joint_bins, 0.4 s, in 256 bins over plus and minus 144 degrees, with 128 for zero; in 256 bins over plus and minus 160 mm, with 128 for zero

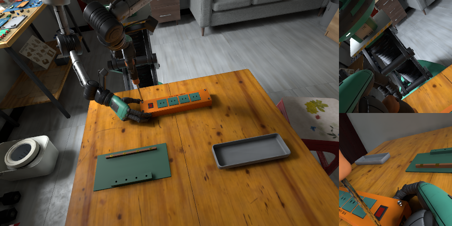R joints 15 13 -26 86 69 -42 4, 468 48 704, -20 81 -55, 97 24 0, 68, tips 16 6 124, 24 90 125, 7 89 125, -10 43 56, -22 42 51. L joints 101 18 -100 72 128 -104 -124, 444 48 900, -5 -2 -100, 100 1 -5, 24, tips 14 -27 124, 23 -65 125, 6 -67 126, -10 -43 56, -21 -38 54. Torso joints 218. Base. Camera 961 143 1237, -64 0 -77, 13 99 -10

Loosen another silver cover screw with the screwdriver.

128 128 128 128 128 128 128 142 128 128 128 128 128 128 128 128 128 128 128 128 128 128 128 127 128 128 127 127 128 128 25 128 128 128 128 128 128 128 128 128 128 128 128 128 128 128 128 128 128 128
